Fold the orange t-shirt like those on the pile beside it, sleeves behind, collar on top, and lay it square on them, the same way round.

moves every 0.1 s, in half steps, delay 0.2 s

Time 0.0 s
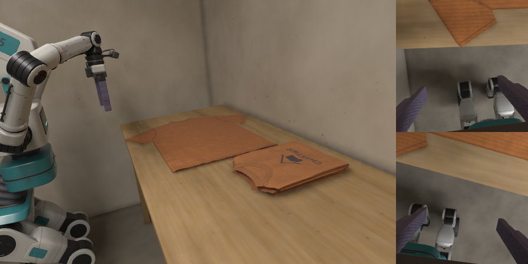C518 R398556523500600500545500411128e373507455 L371557595500600500545500411128e301503618

hold
R511494493501502498500 L507494502501500498500
R528486481502508491500 L519484504504502491500
R544478471501512487500 L528476506505504486500
R551472465503514487500e507512480 L532472507507504486500
R557470464504516485500 L537468510506504484500
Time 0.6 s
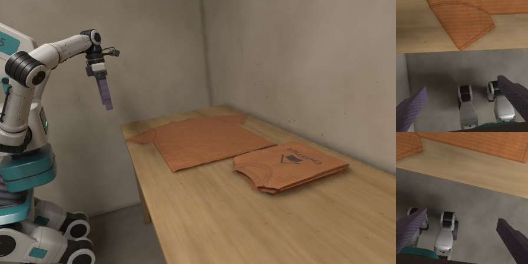C518 R401555522503600501542500409128e372507454 L373555596503600501545500410128e301503618

R562468458504516483500 L543466508508506482500
R563464456502518481500 L543464508507506480500
R567462455504520481500 L546462510509506479500
R571462454504518481500 L546460512509504479500e500492482
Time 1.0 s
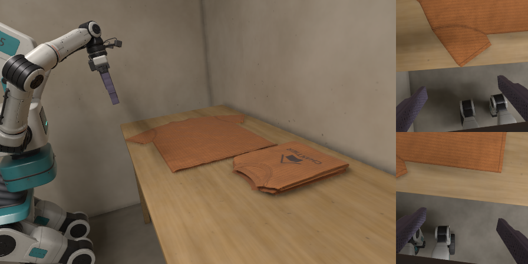C518 R413548514514599503532498405128e373509449 L381549598515599506541499409128e302502615

R571462452504518481500 L546460510509504479500
R569464452504518481500e503510489 L546460510509506479500
R567464455504518481500 L546462510507506480500
R564466458504518481500 L541466509507506480500
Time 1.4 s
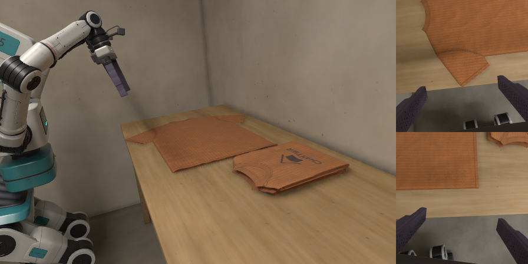C518 R428540503528596503518498402128e372510447 L391540600530595512538500407128e302501612

R557468462502516483500 L537468508508504482500
R551470463503514485500 L532468507506504484500
R546476468503512485500 L532472507505504486500
R532484480502508489500 L522482505504502491500
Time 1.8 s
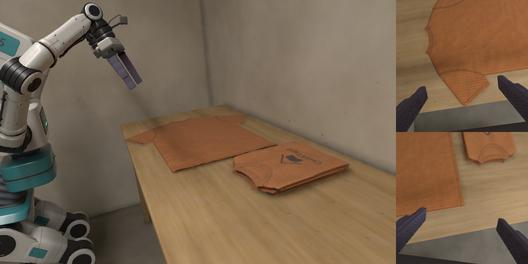C518 R443531493542591500503499400128e373511446 L400531602545588516533500406128e303501610

R512492491
hold
hold
R500502502500502500460 L500502500500500500460
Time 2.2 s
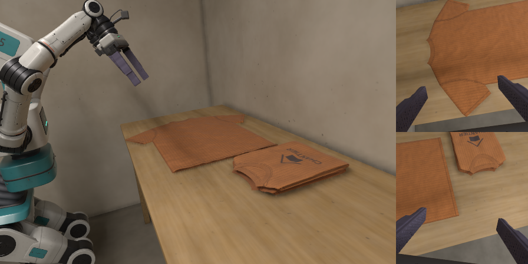C518 R449529489547588499498500400128e373511446 L404528603550585517532500405128e304501609

R505514503500506502460 L500514500496494501460
R509526502503510503460 L500526500494486501460
R511534503503514505460 L500536502494482501500
R511536503503516505460 L498538500493480504460e501498494
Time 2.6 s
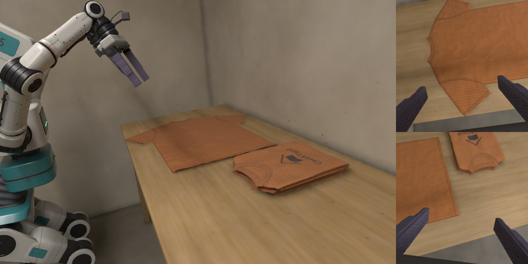C518 R449530489546589498495500400107e373511446 L404530603549585517535499406128e304501610

R509540504503516505500 L497540503491478504460e505500495
R511542503506516507500 L497542503493478504468e511506503
R513544503506518507500 L497544503493476504500e515512511
R514548505506518507500 L499546502491474504500
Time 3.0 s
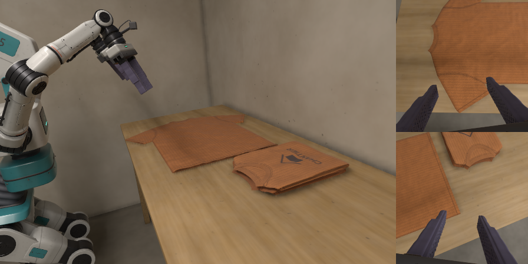C518 R452539490542591495483503401056e376513447 L404538603544588520550495413088e304501609

R514550505506518507500 L498550500489474505500
R513550503504520507500e513508509 L496552501489474505500
R514552505504522507500 L496552501491472504500
R514552507506522507500 L496554501489470505500
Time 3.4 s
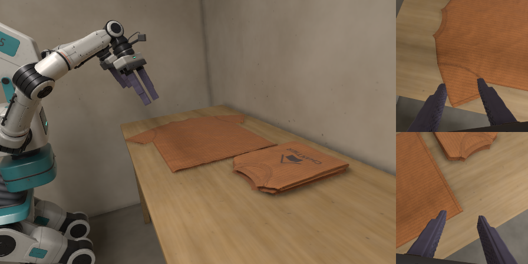C518 R455549491536593494469506405056e379516448 L403549603537590522566491425056e307503611

R517556504506522509500e527528508 L498556500489470507500
R518556506506522509500e527530510 L496556501489470507500
R516558506506522509500 L496558501489470505500
R514556507506524507500 L496558501489470505500e522522513
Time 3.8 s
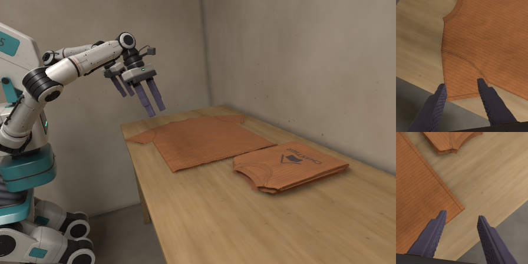C518 R458561492529595492453507412056e384519450 L402561604528593522581489443056e311505610

R516556506506524507500 L498558499489468505500e524526515
R516558506506522509500 L498558500489468505500e522522507
R516558506506522509500 L496556499489470505500
R516556506506522507500 L496556499489470505500e521524511
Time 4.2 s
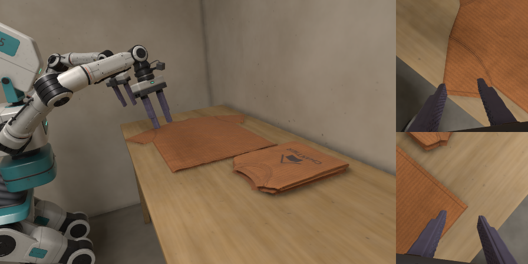C518 R461574493522597492438507422056e388524454 L402574604520596520593488465056e316509612

R516554506506522507500e524534515 L498554499489470505500e523530519
R516554506506522509500 L498554500489470505500
R514554507506522509500 L498552500489472505500
R514550509506520507500 L498552499489472505500e518528514
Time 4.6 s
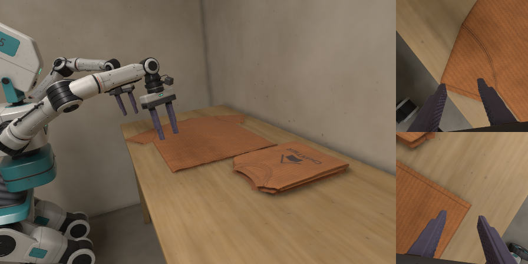C518 R465586495514599493425506434056e393530458 L401586603512598515599490488056e320514614

R514548507505520505500 L498550499491474504500e517534519
R514546507505520505500 L498546499491474504500
R512544505505518505500 L498544499491476504500
R512542505503516505500 L500542498491478504500
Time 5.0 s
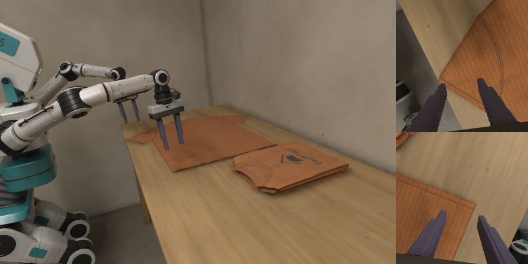C518 R468597496507600495415504447056e397537462 L400597603506599510599493509056e324521618

R512540505504516507500 L500540498493478504500
R510536506503514505500 L500536500492480502500
R509534504503514503500 L498534499492482502500
R509528504503512503500 L498530499495484503500
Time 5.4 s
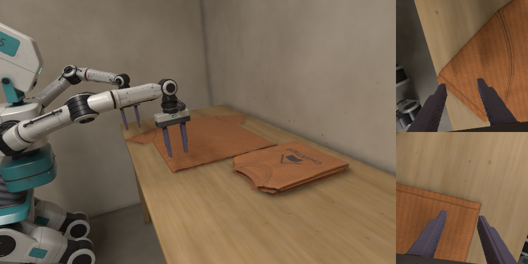C518 R471606498502600498409501458056e400543468 L400606603502600504596497527056e327526619

R505518503503506503500 L500518500497490503500
R502506501
hold
hold
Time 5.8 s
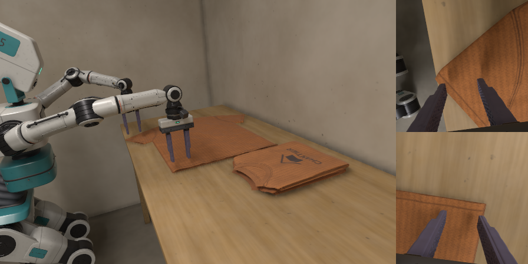C518 R472611498499600500407499464056e402548472 L400611603500600500593500536056e329529621

R500510498 L500508502
R497518497 L499518502
R497524495 L497526505
R497526495500502498500 L498528507500500498500
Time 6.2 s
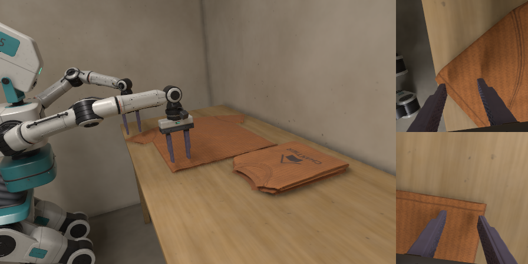C518 R472612498500600500407500464056e402548472 L400612603500600500593500536056e329529621

R497526497 L498526507
R497522497 L497520505
R498514499 L499512502
hold
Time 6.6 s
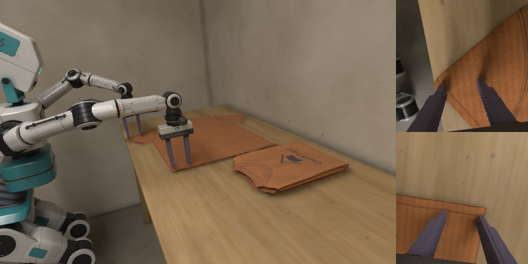C518 R471618497500600500406500465056e402549468 L399618604501600500593499536056e328531623

hold
hold
R500502500
R500504500 L500502500
R500506500 L500504500
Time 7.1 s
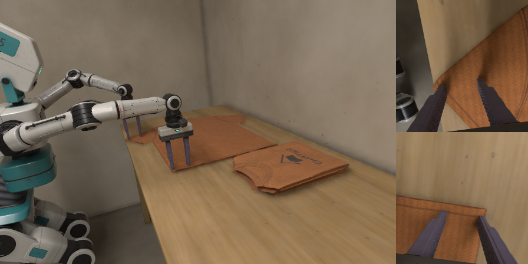C518 R471619497500600500406500465056e402550467 L399619604501600500593499536056e329532623

R500508500 L500506500
R500508500
R500506500
R500506500 L502504500
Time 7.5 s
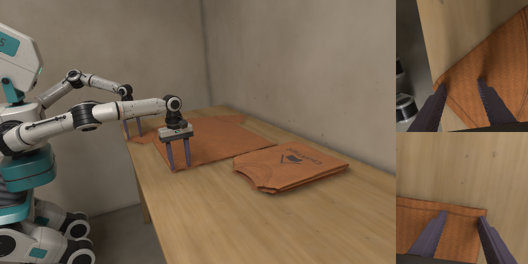C518 R471620497500600500406500465056e402550467 L399620604501600500593499536056e329532623

R500508500
L500504500
L500504500
hold
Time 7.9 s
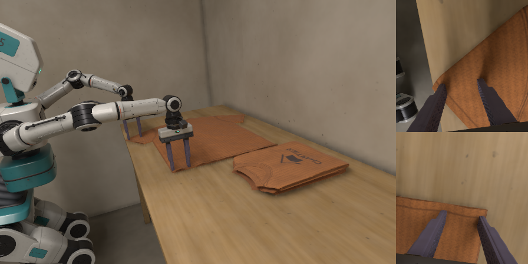C518 R471620497501600500406501465056e402550467 L399620604501600500593499536056e329533623

L502506500
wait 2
R500508500500498502494 L500506500500500500494
hold
R500508500500500500500
hold
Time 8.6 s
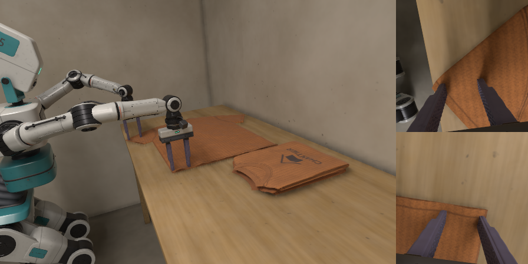C518 R471620497500600500407500464056e402550467 L399620604501600500593499536056e329533623

R500508498499500502497
hold
hold
R500508498500500500500 L500508500
